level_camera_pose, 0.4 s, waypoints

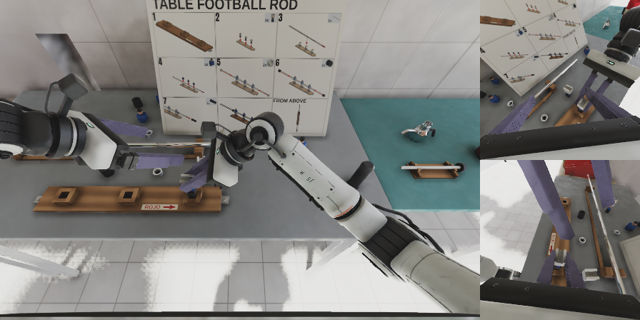R -136 457 286, -71 71 0, 1 0 100, 23. L -190 362 327, 46 71 54, 77 -1 -64, 128. Base. Head 0 52. Camera 1353, 0 79 62, 100 0 0
R466614321429571500501500600023 L453590332546571554577499436128 B500500500 E500500

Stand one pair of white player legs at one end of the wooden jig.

R467615322423564495500508600000
